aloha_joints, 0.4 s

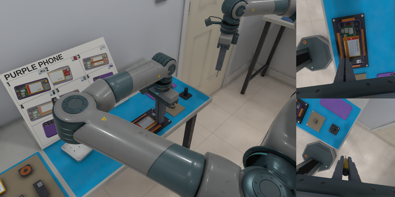R joints 122 57 -102 125 -67 93 -135, 460 -287 1000, 0 0 -100, 36 -93 0, 14. L joints 99 26 -93 117 -83 87 0, 496 57 884, 0 0 -100, 100 -3 0, 3. Torso joints 580. Base. Camera 83 537 1545, 53 -53 -66, -70 -71 0
[1.729, 0.449, -1.620, 2.046, -1.441, 1.522, -0.007, 0.02, 2.135, 0.993, -1.773, 2.174, -1.172, 1.627, -2.354, 0.11, 0.580, 0.000, 0.000, 0.000]

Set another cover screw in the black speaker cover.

[1.724, 0.448, -1.623, 2.045, -1.446, 1.520, -0.007, 0.00, 2.135, 0.992, -1.773, 2.173, -1.172, 1.628, -2.354, 0.00, 0.580, 0.000, 0.000, 0.000]
